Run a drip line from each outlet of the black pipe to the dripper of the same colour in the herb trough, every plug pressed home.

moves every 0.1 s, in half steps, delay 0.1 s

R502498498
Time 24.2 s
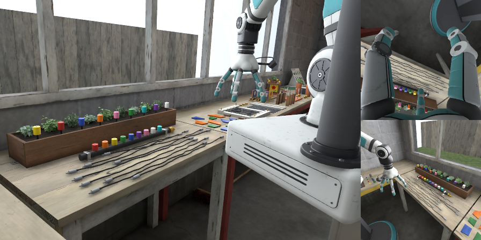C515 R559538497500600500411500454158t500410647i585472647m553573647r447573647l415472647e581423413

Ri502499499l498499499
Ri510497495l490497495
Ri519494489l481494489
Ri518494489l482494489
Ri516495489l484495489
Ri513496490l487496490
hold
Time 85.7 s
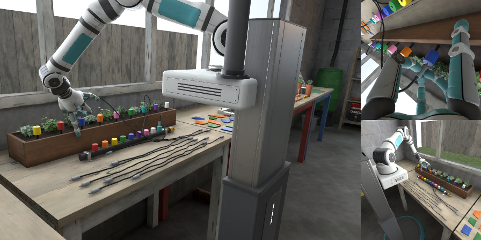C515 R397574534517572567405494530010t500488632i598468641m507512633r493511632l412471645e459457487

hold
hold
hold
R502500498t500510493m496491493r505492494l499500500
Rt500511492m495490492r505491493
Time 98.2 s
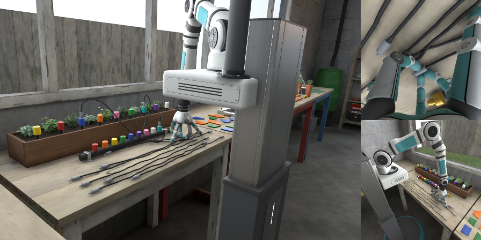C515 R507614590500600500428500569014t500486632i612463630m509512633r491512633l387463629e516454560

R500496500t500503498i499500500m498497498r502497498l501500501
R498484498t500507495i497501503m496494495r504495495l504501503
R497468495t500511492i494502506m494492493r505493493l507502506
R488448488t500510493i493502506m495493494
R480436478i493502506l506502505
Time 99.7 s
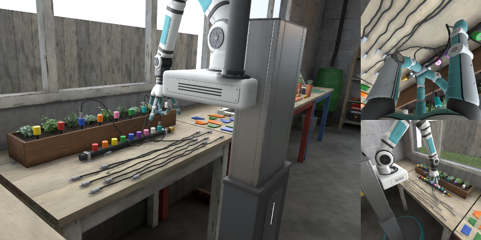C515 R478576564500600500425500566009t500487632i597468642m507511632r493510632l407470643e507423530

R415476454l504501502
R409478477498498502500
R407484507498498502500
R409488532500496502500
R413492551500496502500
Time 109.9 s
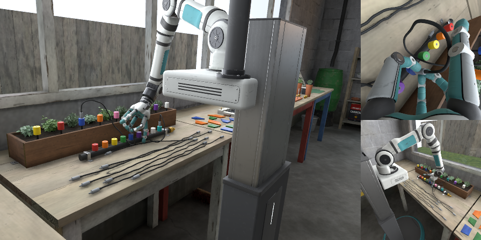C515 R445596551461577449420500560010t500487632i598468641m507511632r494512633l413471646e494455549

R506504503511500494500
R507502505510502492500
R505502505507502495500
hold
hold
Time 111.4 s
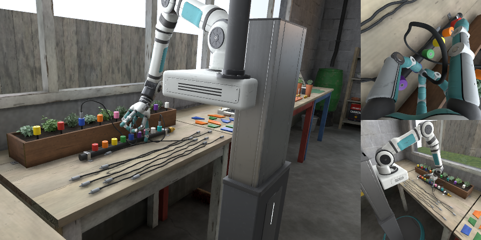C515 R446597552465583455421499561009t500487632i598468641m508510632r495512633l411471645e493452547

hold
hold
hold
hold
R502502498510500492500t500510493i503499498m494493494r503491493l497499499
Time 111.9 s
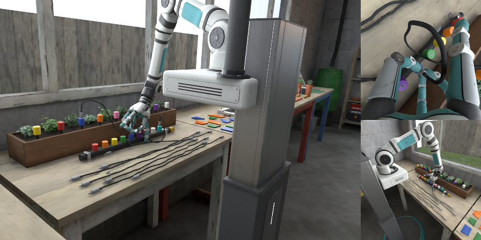C515 R446598552466583456421499561009t500487632i598468641m508509632r496512633l412471645e492453547

R500498498519500483500t500505496i504499497m497497497r500495496l488496494
R500494498526500480500t500499499i510497493m500502500r497500499l484495490
R502490498526500480500t500497501m502504501r496501500l483495489
R502484498526500480500t500497501r496502501l483495487
R502482498526500478500t500497501m502503501l483495486
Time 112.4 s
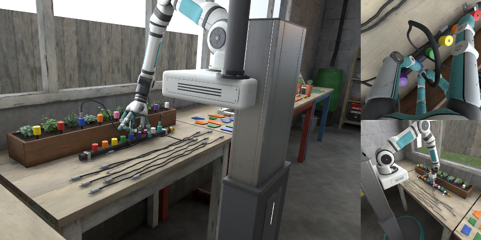C515 R446597552479594472421500561013t500485632i604466637m509512632r493512632l398466637e489446539

R502482498526500478500t500499500i504499497m501501500l486496487
R500484498526500480500i504499497l490497490
R500484498526500480500i504499497
R500486498524500482500i504499496
R502490498514500488500i504499496l500501500
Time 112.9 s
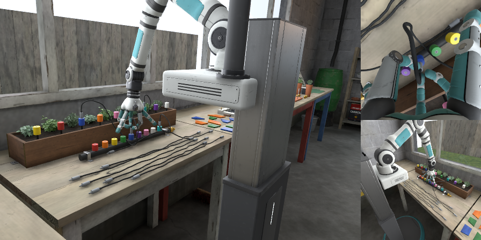C515 R446593552497600495421500561017t500484633i609465633m510513632r490513633l381461623e484439528

R502496500l502501502
Ri502499498l503501503
Rl502500502
Rl501500502
Rl502501502
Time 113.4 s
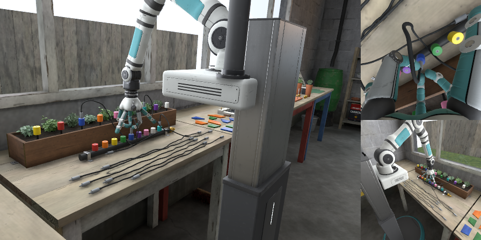C515 R446592552500600499421500561017t500484633i613463629m510513632r490513633l385462626e483438526

Rl502501502
Rl502501502
Rl498500498
Rl496499496
hold
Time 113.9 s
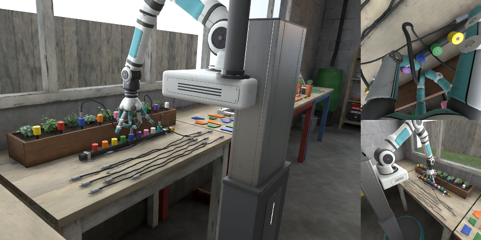C515 R446592552500600499421501561017t500484633i613463629m510513632r490513633l389464631e483438526

Rt500503500m498498500r502497500l497499497
R504498499t500505500m497496500r503496500l498499498
Rt500505500r503496500
R504500499t500505500m497496500r504495499
Rt500505500m497496500r504495500
R502500500t500500499m497496500r501499499
R502504500t500500499
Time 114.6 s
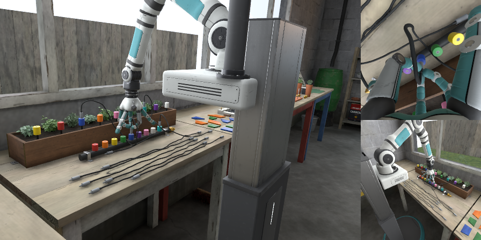C515 R446592552500600499421501561007t500489634i613463629m507509633r493509634l389464630e483438526

R502510500t500509494i498501502m495495495r505494494l500500499
R502514500t500512492i495502505m495494493r506492493l502501502
R504520499t500509495i494502505m496496496r505494496l503501502
R507524497t500506497m497497497r504495497
Rt500507496i498500501m496496496
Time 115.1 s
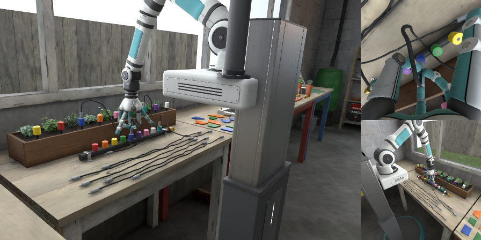C515 R446593552500600499421500561007t500489633i609465633m507509633r493509633l392465633e482439526

R507516497t500506497i499500501m497496497
hold
hold
R504508499t500505497i500501500m497497497r503495497l495498495
R502502500t500501498i502499498m499500498r501498498l494498495
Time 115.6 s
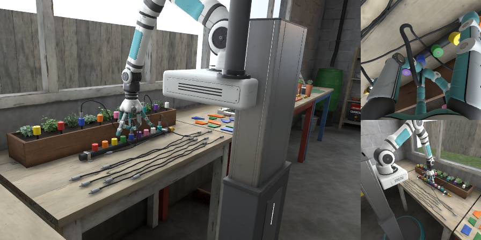C515 R446594552500600500421500561007t500489633i606465635m507509633r493510633l396466637e482440526

R502500500t500496499i505498495m502504499r497503499
R502498502t500493500i506498494m504506500r496505500l495499496
R505484507t500493500l496499497
R508468514500498500500l496499497
R510450514500492500500i501500499r499502500l496499496
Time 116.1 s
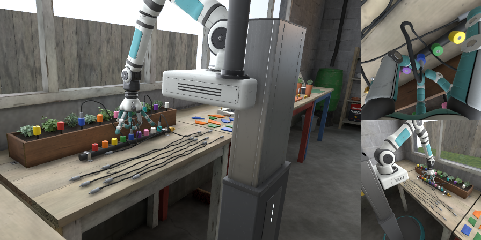C515 R446592553500600499421501561019t500482632i612464630m510514633r490514633l392465633e483439526

R508432514500484500500l495499495
R506412511500476500500i500500501l495499495
R506400509500470500500l495499495
R512394512500478500500i500499500l495499495
R523400520500490498500l494498494
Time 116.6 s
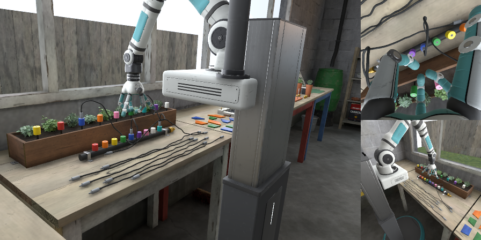C515 R448571556500600499411500545021t500481632i613463629m511515633r489515633l390464632e492426521

R548430537l494498493
R572466554i503500497l496499496
R586496564l498499498
R590512565i504499496l499500499
R592518564l498499498
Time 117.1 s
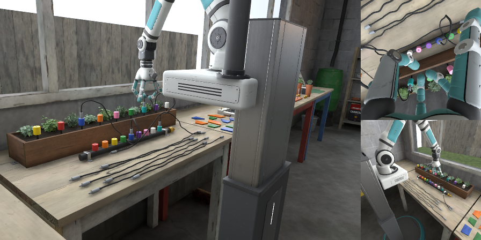C515 R464559569500600499410501543021t500481632i610464632m511515633r489515633l388464630e505418520

R592518564l499500499
R590518563
R590518563
R590518563
R590518565
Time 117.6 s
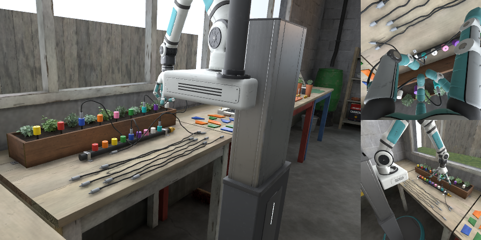C515 R487565586500600499410501543021t500481632i610464631m511515633r489515633l387464629e514420531

R588518563
R588516563
R590516563
R590518563l498498498
R592518565l490493491
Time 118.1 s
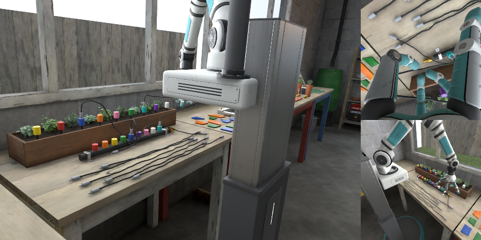C515 R510570603500600498409501542021t500481632i610464631m511515633r489515633l401472640e525426542

R596522566l482487486
R592538565l468479476
R582558562l455471472
R566574549l438463464
R554582538l426454459
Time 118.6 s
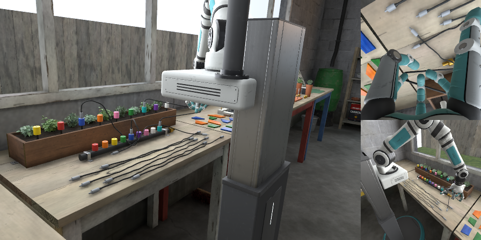C515 R528582616499600497408500539021t500481632i610464631m511515633r489515633l451505651e534438554

R547578531l413444443
R542570526l408438442
R539556521l402435443
R538544517l397434447
R534528512l392431449
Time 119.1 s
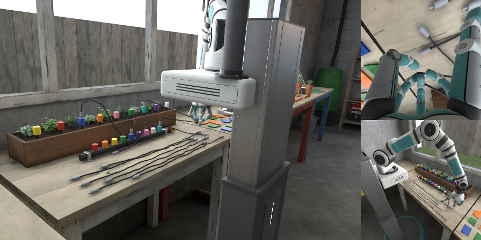C515 R532598620499600500407499537021t500482633i610464631m511515633r489515633l477518646e537452562

Rl389428450
R529512509t500502499l386426446
Rt500501500
Rt500502498l386425446
Rt500500501
Rt500501499
Rt500499502
Rt500499501l387425450
Rl387426451
Rt500501499l385425445
Rt500500501l386426449
Rt500501500l385425446
Rt500499501l388425450
R527512509t500500499l387425451
R528524505496520497500t500499501l387425449
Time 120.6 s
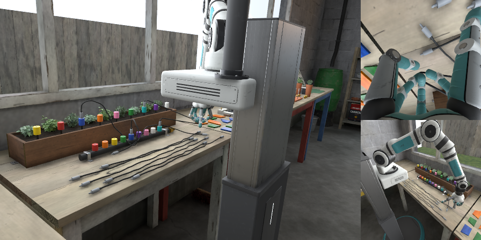C515 R532599620499600501407499537020t500482633i611464631m511515633r491515632l482519645e537453563

R530538501496528497500t500500499l387426451
R533552498497532495500t500500501l387425450
R533560496497532495500t500501499l385425452
R533562498497532495500t500500501r496501503l382424451
R535558498494532497500t500500499r493499504l379424454
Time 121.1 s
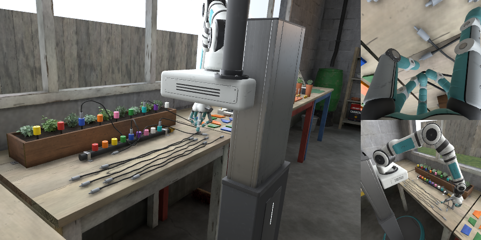C515 R532606619499600501412499548019t500482633i611464631m511515633r497516629l490521642e537458565

R535552500494526497500t500499501r491499505l377423453
R506496503500498500500t500490499m503509499r484508506l375423457 B500500500
R506486503t500489501l373422456
Rt500492499l374423450
Rt500497501l383423452
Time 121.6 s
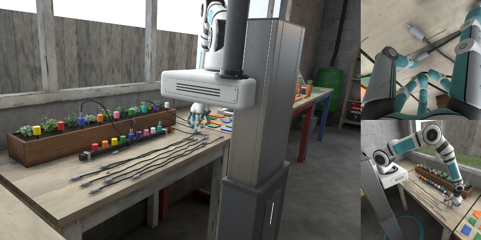C515 R530607619498600503412497548032t500475633i611464631m515520633r493519629l487520645e536457565

Rt500500499l383423450
Rl383424450
Rt500499500r493501503
Rt500499500l383425451
Rt500501498l384424450
Rt500501500l383425449
Rt500500501l382424446
Rl384424451
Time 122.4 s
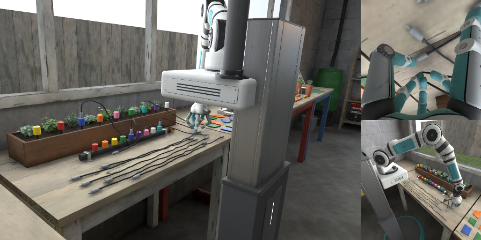C515 R530607619498600503412497548039t500472632i611464631m517524632r490524630l485520646e535458565

Rt500499501l382424445
Rt500500499l384424450
Rt500501497l383425450
Rt500500499l384424450
Rt500499501l382424445
Rt500499502l382424446
Rl385424451
Rt500501499l384424449
Rt500500499
Rt500501498l383425448
Rt500500501l385424451
Rl384424450
hold
Rt500500499l382424445
Rt500499499l384424449
Rt500501498l382424446
Rt500500501l382424445
Rl384424449
Rl384424450
Rt500500499
Rt500499499l382424445
Rt500501498l384424449
Rt500500501l382424446
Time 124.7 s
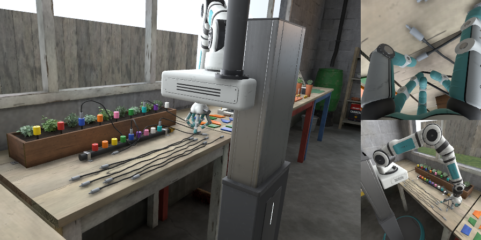C515 R530607619498600503412497548040t500472633i611464631m517524632r489524630l485520646e535458565

Rl382424445
Rl384424449
Rl384424450
Rt500500499
Rt500501497l382424445
Rt500500499l384424449
Rt500499501l384424450
Rt500499502l384425449
Rl382424444
Rl384424448
Rt500500499l384424449
Rt500502497l384425450
Rt500501500l385423450
Rt500500501l384424450
Rl384425450
Rt500499501l382424444
Rt500500499l383425449
Rt500502497l384424449
Rt500500499l383425448
Rt500499501l382424444
Rr494500502l382424445
Rl384424449
Rt500500501l384425449
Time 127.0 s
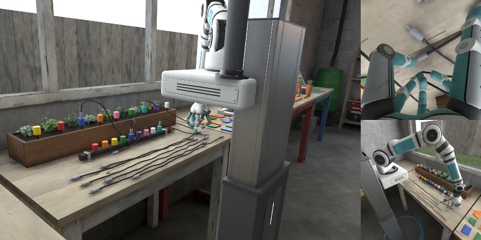C515 R530607619498600503412497548040t500471633i611464630m517524632r489524630l485520646e535458565

Rt500500499l384425450
Rt500502497l382424445
Rt500501499r496501502l384425449
Rt500500501l382424444
Rl382424446
Rl384424449
Rl384425449
Rt500500499l384425450
Rt500502498l382424445
Rt500501500l384425449
Rt500499501l382424444
Rl382424446
Rl384424449
Rt500500499l384425449
Rt500502498l384425450
Rt500501500l382424445
Rt500500501l384425449
Rl382424444
Rt500499501l382424446
Rt500500499l384424449
Rt500501497l384425449
Rt500500499l384425450
Rt500499501l382424445
Rt500499502l384425449
Rl382424444
Rl382424446
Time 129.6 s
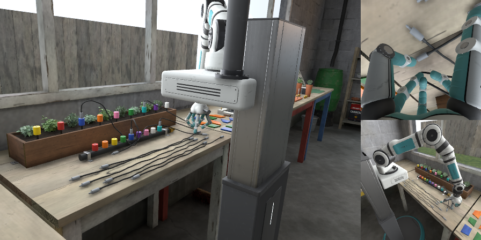C515 R530607619498600503412497548041t500471633i612463630m517524632r489524630l485520646e535458565

Rt500500499l384424449
Rt500502497l384425449
Rt500501500l384425450
Rt500500501l382424445
Rl384425449
Rt500499501l382424444
Rt500500499l382424446
Rt500499500l384424449
Rt500501498l384425449
Rt500500501l384425450
Rl382424445
Rl384425449
Rt500500499l382424444
Rt500500499l382424446
Rt500501498l384424449
Rt500500501l384425449
Rl384425450
Rl382424445
Rt500500499l384425449
Rt500500499l382424444
Rt500501498l382424446
R520514504t500500501l384424449
R510508500t500499501l384425449
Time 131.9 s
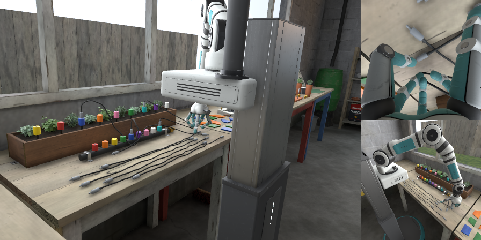C515 R530607619498600503412497548040t500472632i612463630m517524632r489524630l485520646e535458565

R499500496l384425450
R486492489t500500499r497500502l384425444
R476488486t500500499r497499501l391425447
R472484489t500502498l397428440
R475486489t500500501i501500499r499500500l408433442
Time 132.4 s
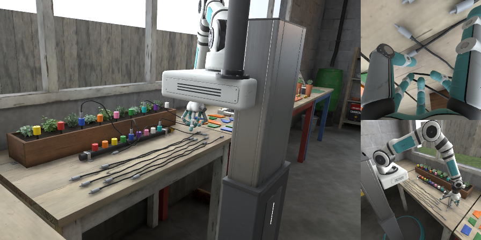C515 R523603616499600503413497548042t500472632i612463630m517524632r483523632l456509654e532454563

R483490495t500500501l418438443
R492496497r502503501l424446440
R504500501t500499500r504505501l430452440
Rt500498500r505507502l433456442
Rt500499500r506509503
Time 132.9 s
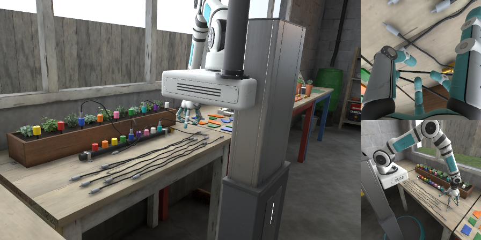C515 R516599613499600502413498549041t500471633i611464631m517523632r479518631l434484653e527450560

Rr507510503
Rt500501500m500500501r504505502l461483483
Rt500511504i490504508m499499507r506503505l478489494
Rt500527507i460515523m501501516r507503516l498498501
Rt500542503i436524525m497497520r504501521l524503502
R510506502t500542495i434525516m497497516r502498517l525504500
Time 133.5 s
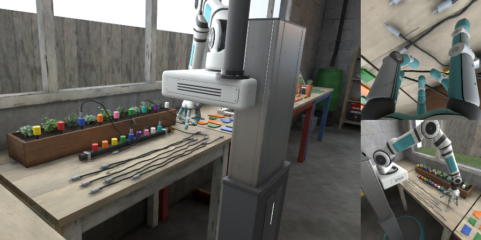C515 R518600614499600502413498550032t500487640i589472647m518525643r486525642l445494657e528450560

Rt500533488i456517505l525503498
Rt500516491i478509499r501495502
Ri488505498r503496500
Rt500502498r501499500l502501499
Rm499499500l501501499
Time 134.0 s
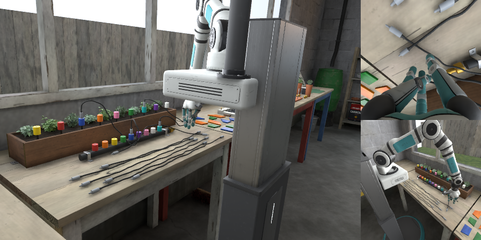C515 R519600615499600501415499552035t500525630i525496656m515521656r488522655l479499655e528451561

Ri502499500l495499501
Ri499500499
R500496498i504498501l491497502
R500486498
R500472498
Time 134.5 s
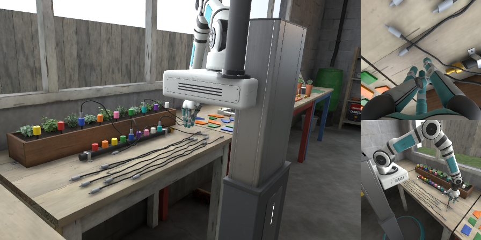C515 R518600614500600501415499552035t500526630i518498654m514521656r488522655l480500654e528451561

R500458500
R500450500
R500446498i499501499
R498448498i499501499
R498456500
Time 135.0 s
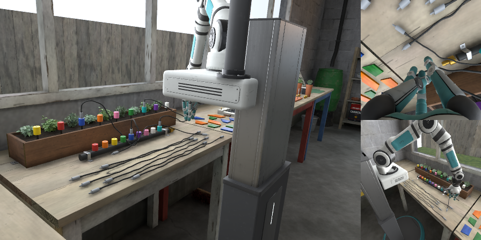C515 R518588615500600501415499552035t500526630i519498654m514521656r488522655l480500654e528443557

R500468498i508498502
R502482498
Ri509497502
hold
Ri499500499
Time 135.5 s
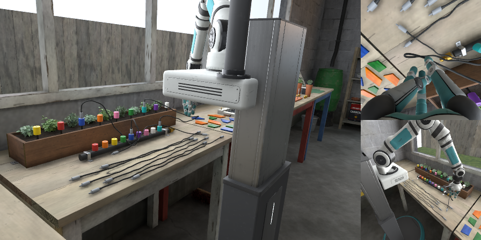C515 R518583615500600501415499552035t500526630i521498655m514521656r488522655l480500654e529439554

Rt500499501i499500499m500501500r499501500l493498501
Rt500482514i519493503m507510502r492509502l475491503
Rt500451525i554480501m520527500r479527501l445479498
Rt500421524i580470488m531541496r470537498l421468483
Rt500403505i580470475m529539492r467542491l422469471
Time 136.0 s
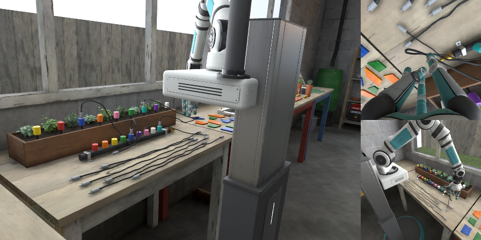C515 R518583615500600501415499552042t500497648i542490658m524534657r477536657l453490658e529439554

Ri552481476m523531490r476531489l447479473
Rm513518492l471489479
Rt500485494i509497493
Ri507497493l494498494
hold
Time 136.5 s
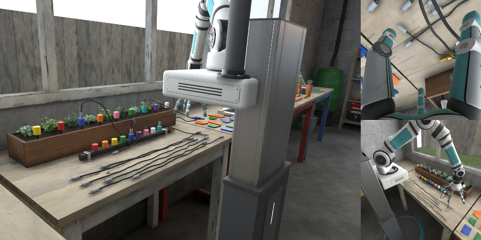C515 R518583615500600501415499552158t500411647i608465634m552572647r448572647l392465633e529439554

Rl498499498
Rr499500500
hold
hold
hold
